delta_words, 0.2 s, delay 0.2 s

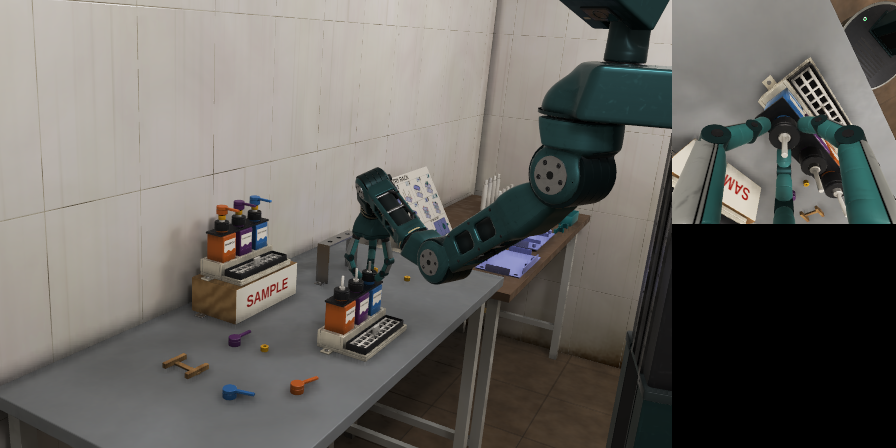R 113 562 1556, 0 100 0, -15 0 -99, 37, tips 0 -27 153, 24 14 153, -22 13 153. Base. Camera 702, 2 28 96, 100 -6 0

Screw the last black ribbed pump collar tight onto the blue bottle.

R right 1 ccw 23 close 20t500508498i491495497m509495496
